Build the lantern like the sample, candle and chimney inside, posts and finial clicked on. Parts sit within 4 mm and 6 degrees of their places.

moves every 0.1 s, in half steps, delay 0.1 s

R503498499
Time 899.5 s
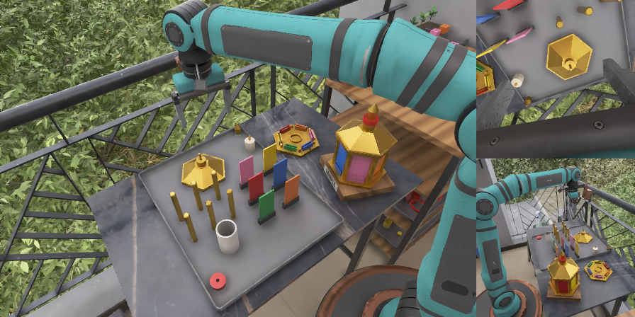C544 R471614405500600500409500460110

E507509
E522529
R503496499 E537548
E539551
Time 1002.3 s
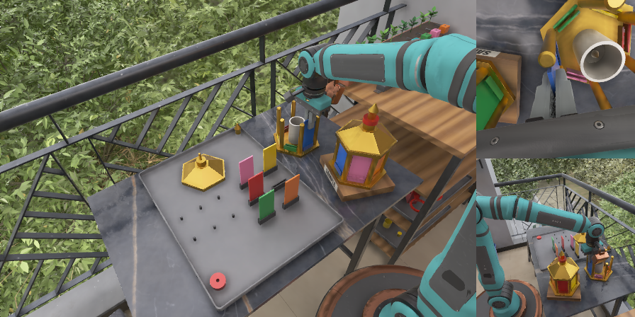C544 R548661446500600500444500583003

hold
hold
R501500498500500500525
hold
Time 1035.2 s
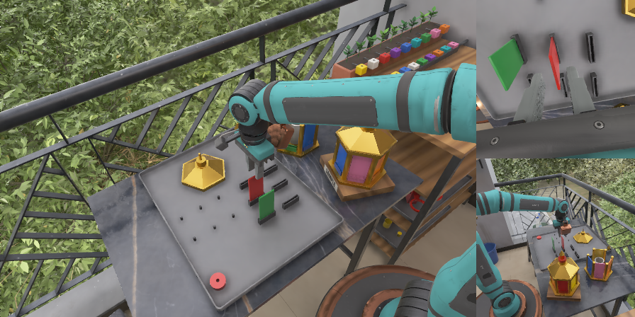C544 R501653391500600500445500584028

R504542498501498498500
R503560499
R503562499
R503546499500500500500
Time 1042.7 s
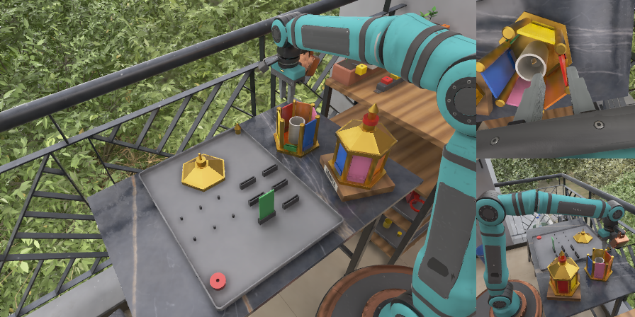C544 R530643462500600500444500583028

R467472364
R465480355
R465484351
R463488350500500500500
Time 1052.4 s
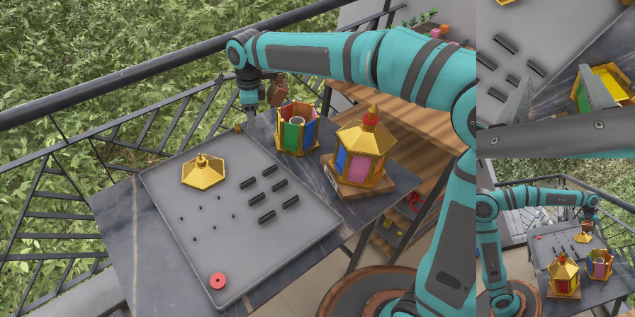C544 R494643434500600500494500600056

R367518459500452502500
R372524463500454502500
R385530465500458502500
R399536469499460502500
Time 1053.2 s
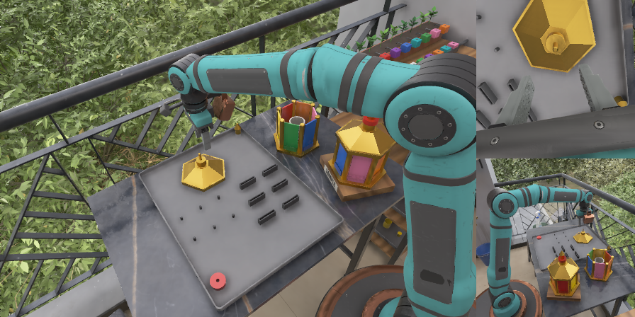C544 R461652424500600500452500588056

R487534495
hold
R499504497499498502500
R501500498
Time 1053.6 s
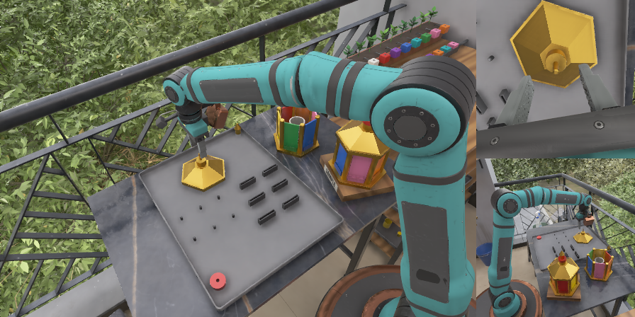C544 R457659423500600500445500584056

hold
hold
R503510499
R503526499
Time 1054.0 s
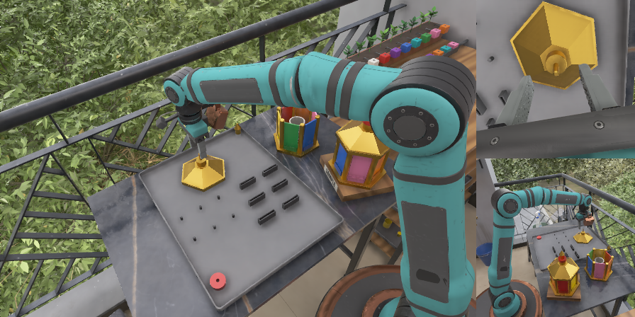C544 R457659423500600500445500583056

R503548499
R503564499
R503562499
R503550499
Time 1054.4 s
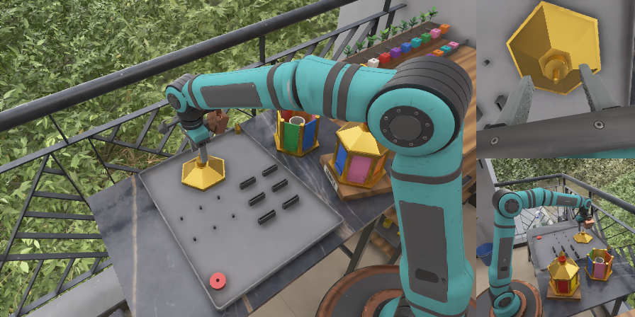C544 R457667423500600500445500583056

R503530499
hold
hold
R503500499500500500468
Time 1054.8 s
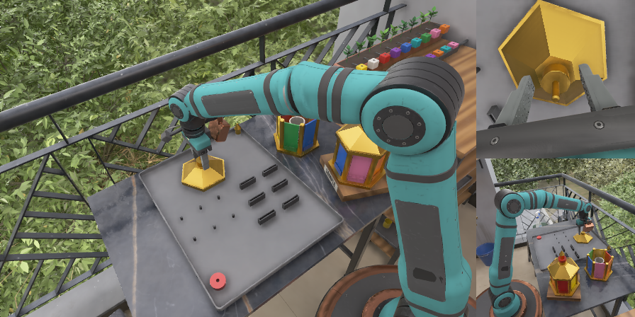C544 R457672423500600500445500583056

hold
hold
hold
hold
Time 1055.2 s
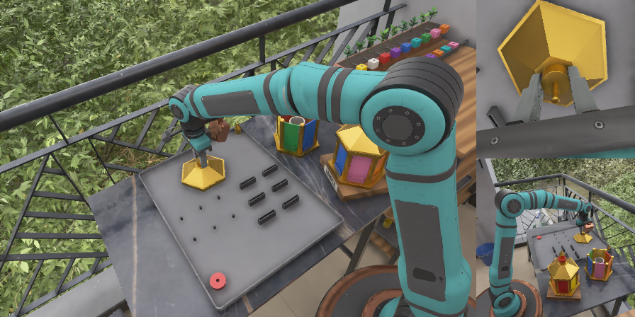C544 R457673423500600500445500583031

hold
R501474498500500500490
R503452499
R509428501
R520416506
R542414516
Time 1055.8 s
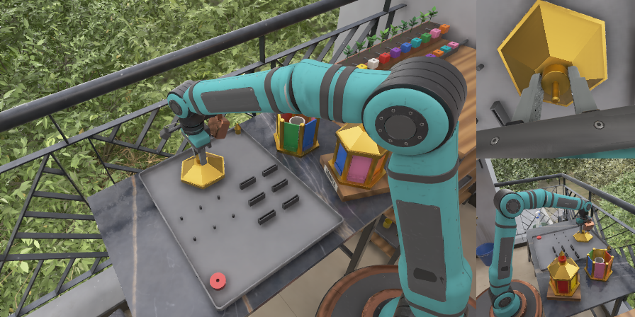C544 R457666423500600500445500583031

R563416525
R587420536
R607422544
R621426549
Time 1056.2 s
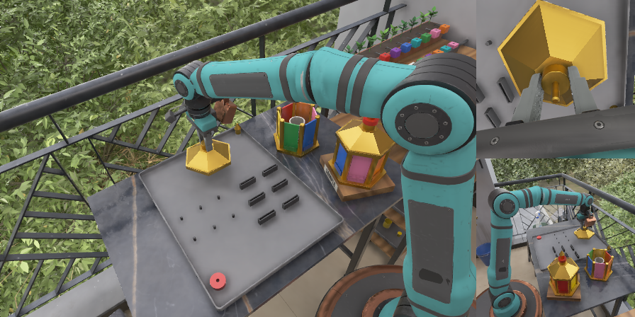C544 R467654427500600499445500583031

R627430551
R631434553
R632438554
R634442555
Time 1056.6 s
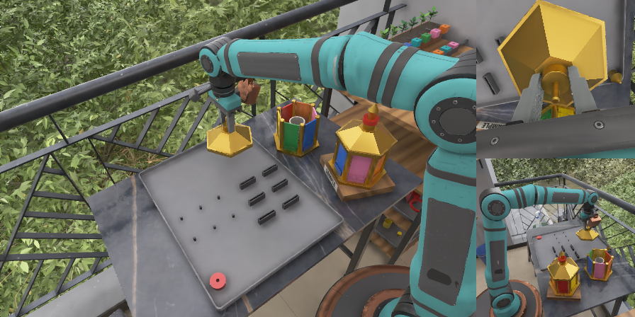C544 R486644435499600499445500583031

R634444555
R636448556
R636452556
R637458557
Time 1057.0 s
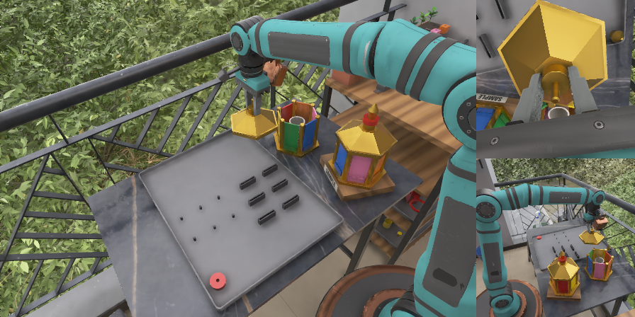C544 R504636443499600499445500583031

R636464556
R629476552
R616488546
R596508537
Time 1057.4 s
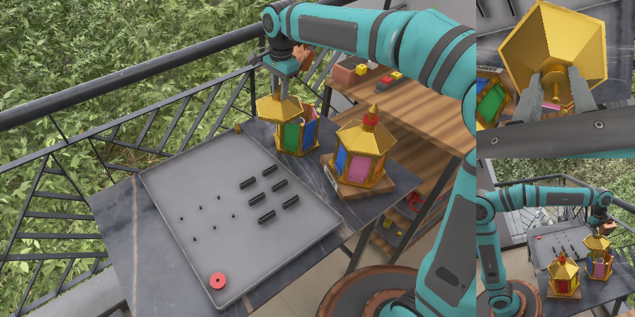C544 R527631453499600499445500583031

R574522530
R549536520
R528542512
R514532504
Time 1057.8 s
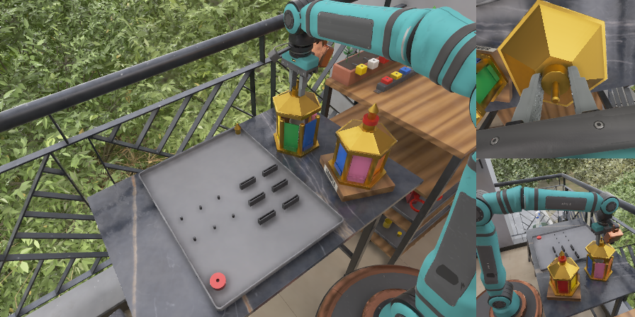C544 R539635458500600499445500583031

hold
hold
hold
hold
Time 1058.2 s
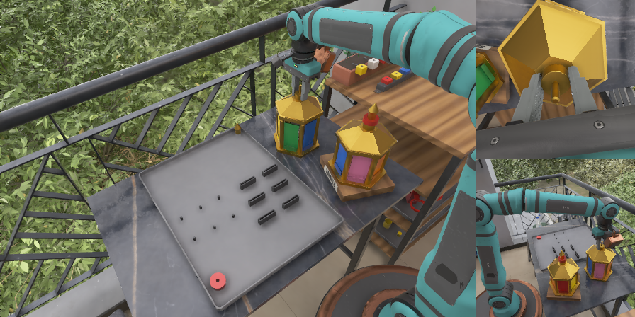C544 R540638458500600500445500583031

hold
hold
R499496497
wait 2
R499500497
R499504497503502499500
R499510497
R499514497
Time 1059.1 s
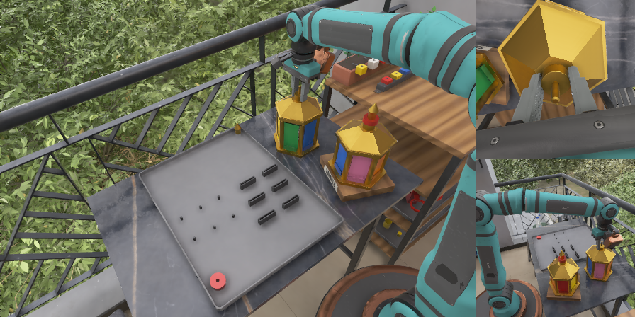C544 R540639458500600500445500584031

R501518498500500500500
R501520498
R501514498
hold
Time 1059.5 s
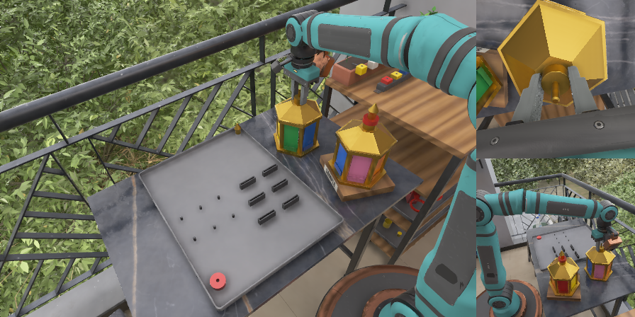C544 R539643458500600500445500584031

hold
hold
R501500498500500500517
hold
hold
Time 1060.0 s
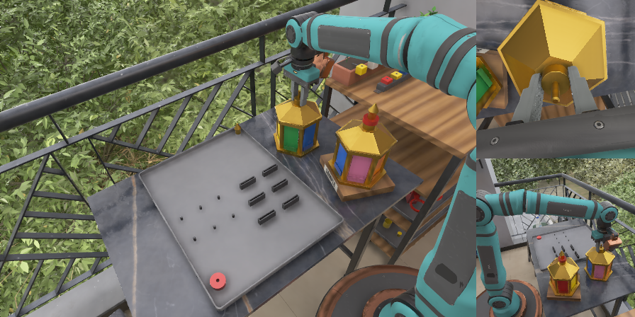C544 R539643458500600500445500584041

hold
R500486500
R500464500
R501434498
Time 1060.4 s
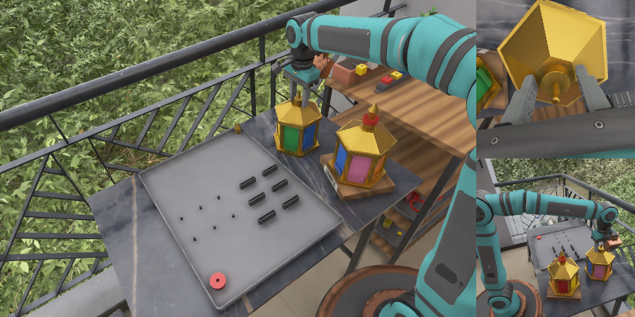C544 R539643458500600500445500584048

R501410498
R498402492
R494414484
R484436466
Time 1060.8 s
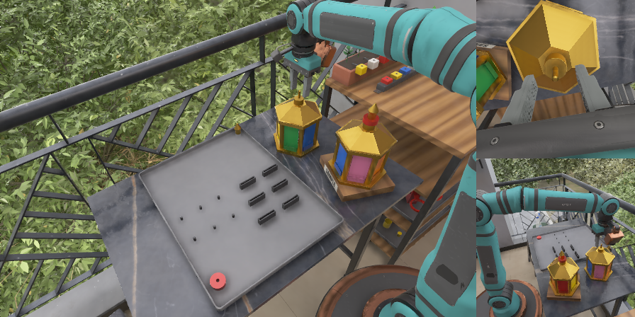C544 R539631458500600500445500584048

R474458448
R464476427500500500514
R455492408
R446506393
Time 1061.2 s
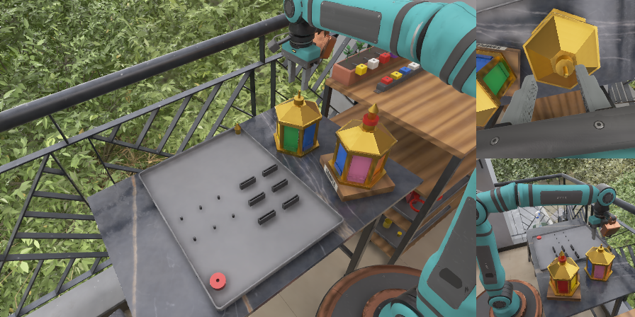C544 R535623449500600500445500584062

R440516380
R437526373
R436530370
R435536369
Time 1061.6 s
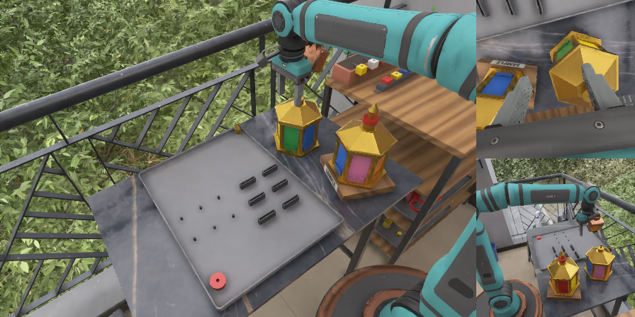C544 R527625434500600500445500584062

R435538369
R436540368
R436542370
R436544370
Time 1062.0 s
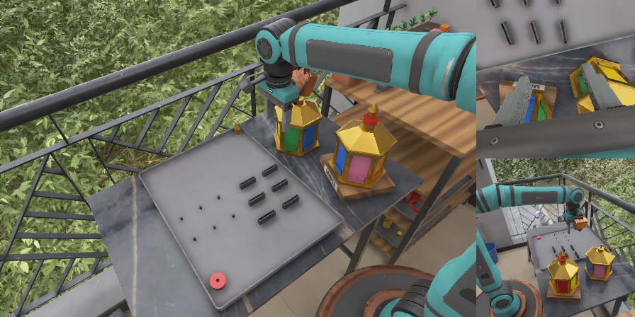C544 R515632411501600500445500584062

R436546370
R436548370
R436548370
R435550372
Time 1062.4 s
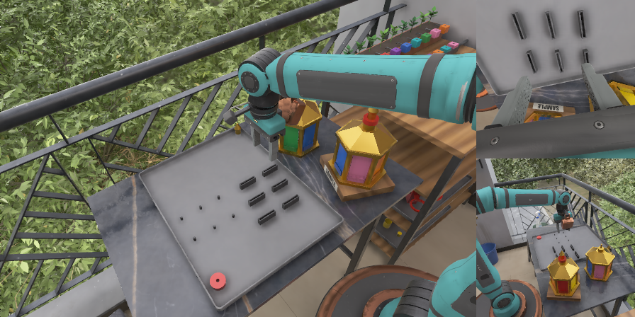C544 R505640391501600500446500584062

R435552372
R435552372
R437554373
R437556373
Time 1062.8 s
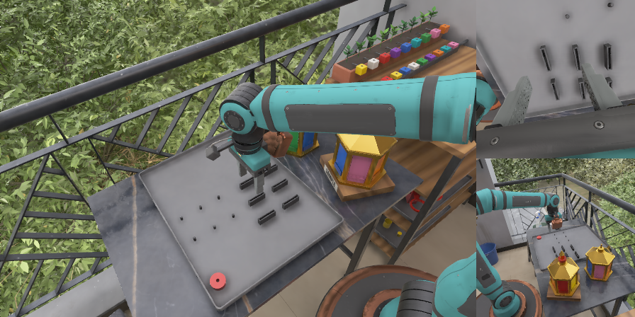C544 R495648371501600501446500584062

R438558376
R438562376499498502500
R439564377
R441568382
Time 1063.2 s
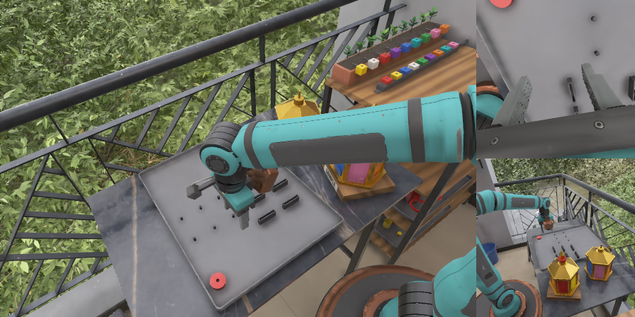C544 R485657352501600501445500584062

R445572387
R451574400
R459572418
R470568440
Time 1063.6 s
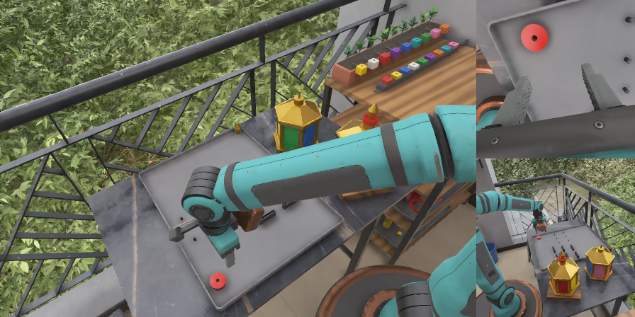C544 R476669335500600501445500583062

R482564462
R490550479
R497530491
hold
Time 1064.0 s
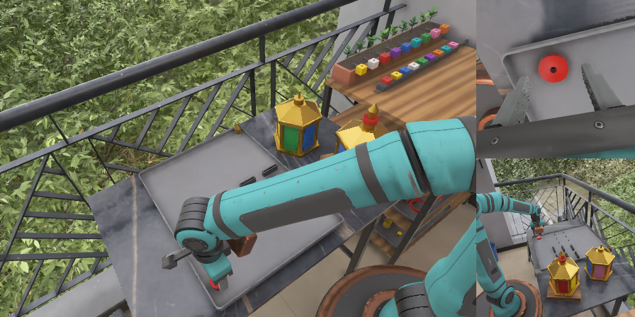C544 R473678329500600500445500583062

hold
hold
hold
hold
hold
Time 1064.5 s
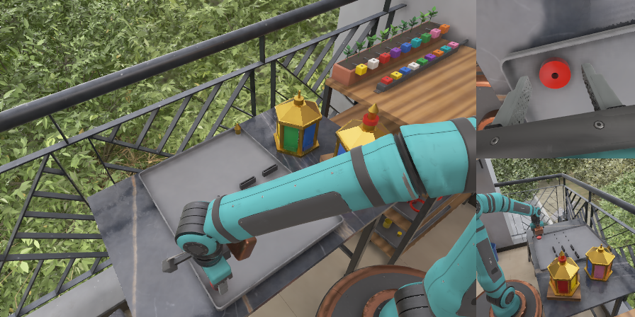C544 R473680328500600500445500583062

hold
hold
R503498499
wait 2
R504508501
R504518501
R504526501
R504526501
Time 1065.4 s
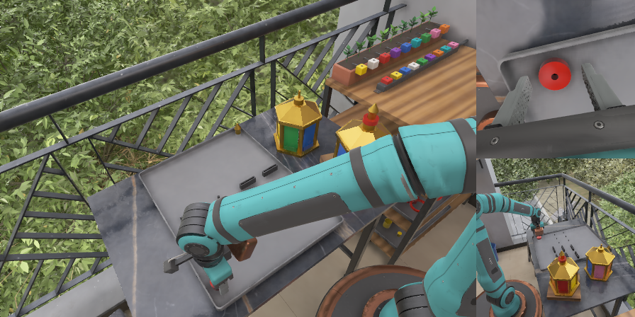C544 R473682329500600500445500583062

hold
R503508499
hold
R503498499500500500474
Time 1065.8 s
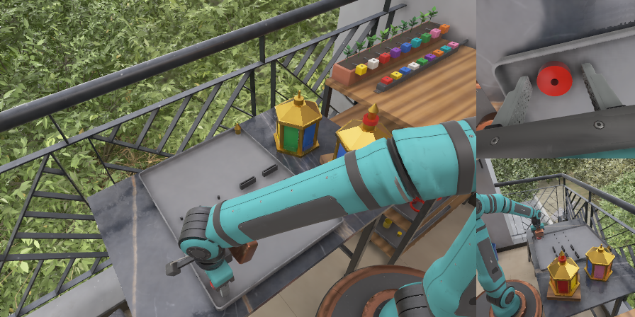C544 R474685329500600500445500583062

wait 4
R501498498500500500496
hold
hold
R503476499500500500504
R503452502
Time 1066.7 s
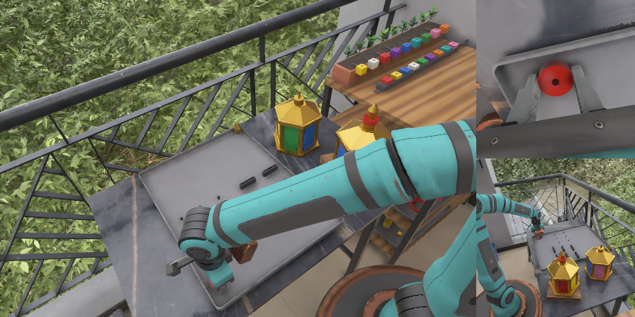C544 R474685329500600500445500583039

R506432509
R511424519
R524422540
R535422564
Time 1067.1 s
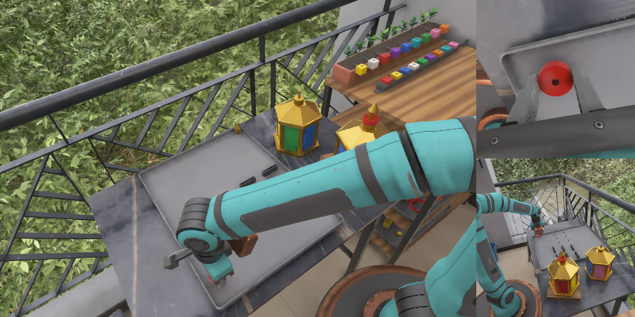C544 R474675330500600500445500583039

R546422586
R555424601
R560424612
R564428617
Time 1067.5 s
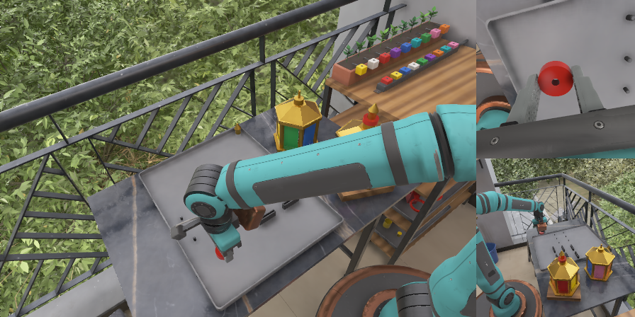C544 R481663344500600499445501583039

R565430620
R566434621
R565436622
R567436624
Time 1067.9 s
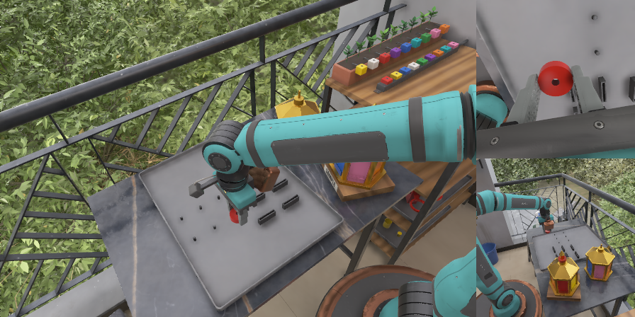C544 R491653362500600499445501583039

R567438624
R567440624
R567442624
R566442625
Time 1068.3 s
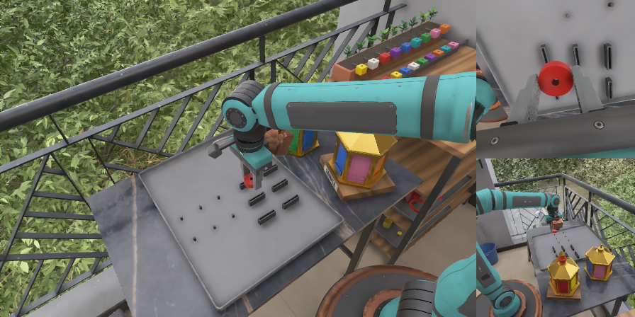C544 R501643381500600499445501583039

R567442626
R567444626
R567446626
R567448626
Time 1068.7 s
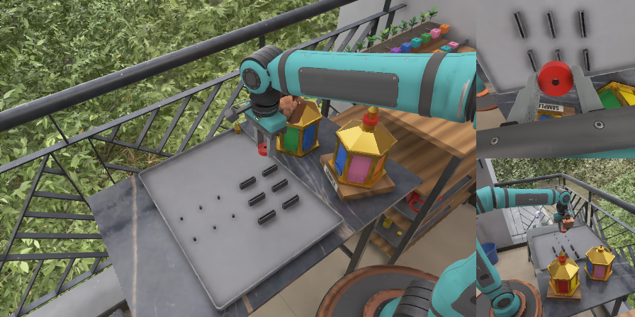C544 R511635401500600499445501583039

R566448628
R568450629
R568454629
R570458630
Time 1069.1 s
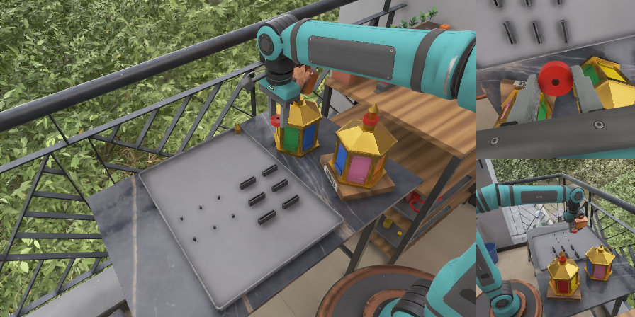C544 R521627421500600499445501583039

R570464630
R570472630
R563482621
R558494608
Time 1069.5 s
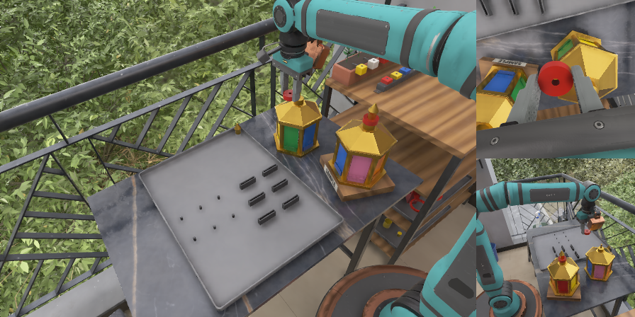C544 R531621441500600499445500583039

R547512589
R537526570
R526540548
R515544529
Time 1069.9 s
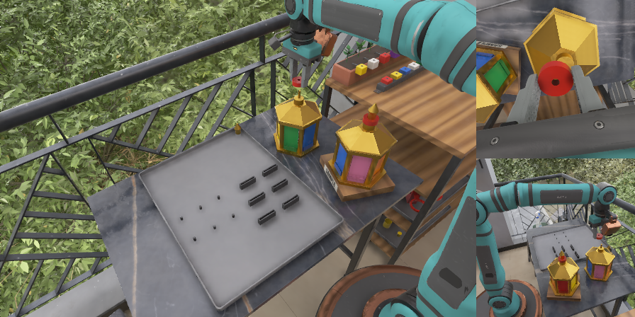C544 R539623455500600499445501583039

R508534513
hold
hold
hold
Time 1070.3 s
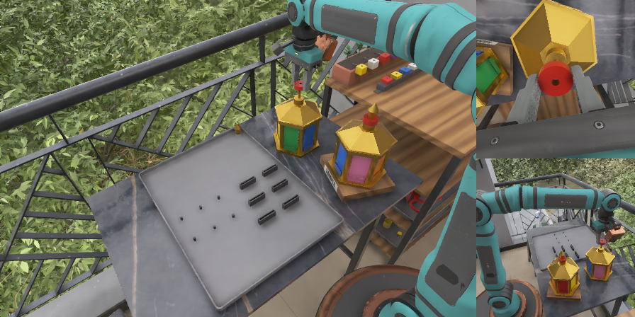C544 R540629458500600500445500583039

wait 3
R499498497
hold
hold
R498502496
R498508496
R498514496
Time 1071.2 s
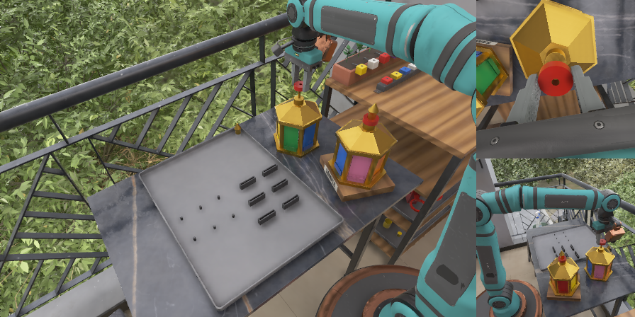C544 R540629458500600500445500583039

R499518497
R499524497
R501532498502500501500
R501536498
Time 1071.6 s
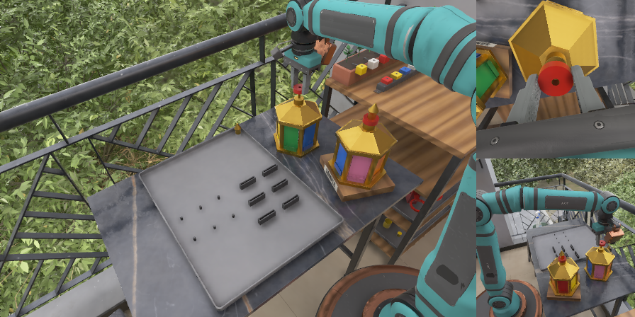C544 R539633458500600500445500583039

R501536498
R501524498
hold
hold
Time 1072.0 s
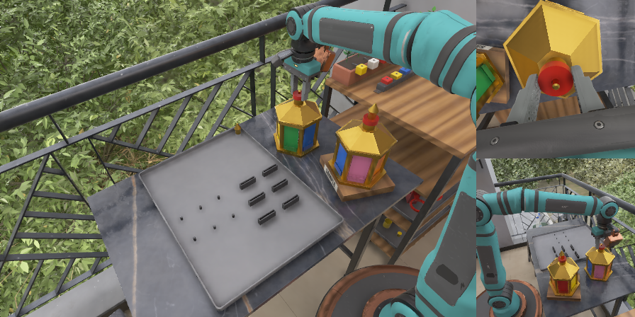C544 R539638458500600500445500583039

hold
R501502498500500500517
hold
R501500498
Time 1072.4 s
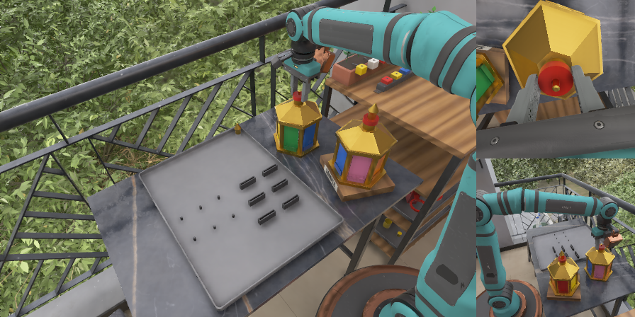C544 R539638458500600500445500583049

hold
R499484497
R499462497
R498438499
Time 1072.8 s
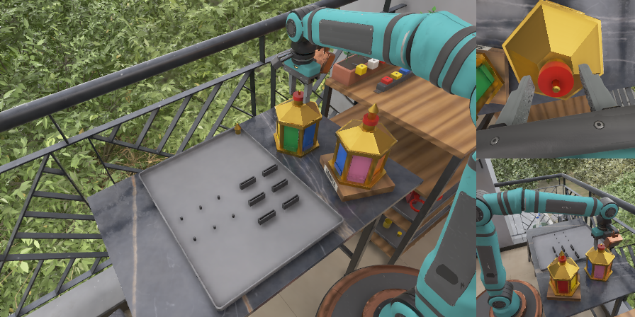C544 R539638458500600500445500583056

R496420499
R486424503
R471440507
R450468515500500500491
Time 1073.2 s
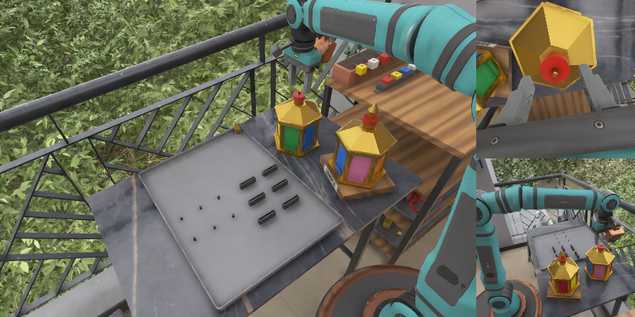C544 R538627458500600501445499583056

R428498522
R407528527
R394552530
R385570532
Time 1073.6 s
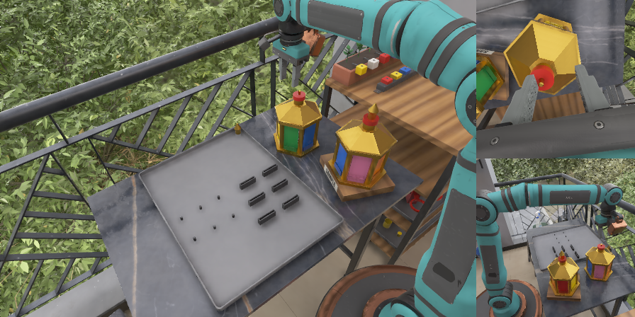C544 R527627462500600500445500583047

R382580532
R384588534
R387594533
R392600532
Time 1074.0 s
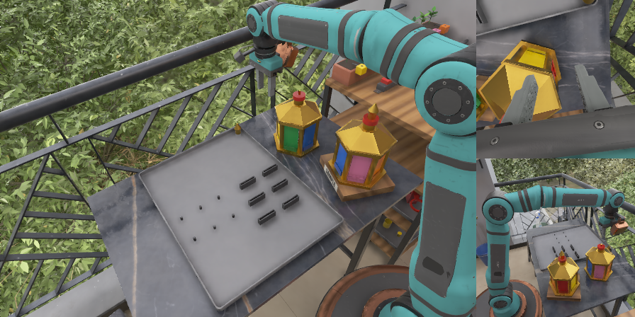C544 R509640467500600500445500583047

R398604531
R410606527
R425608522
R444600516
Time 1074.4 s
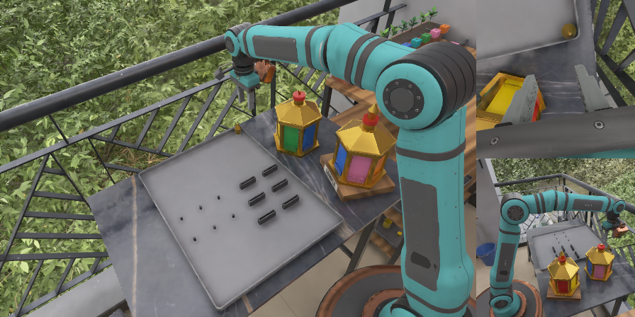C544 R493656472500600500445500583047

R463588509
R479564506
R492536502
hold
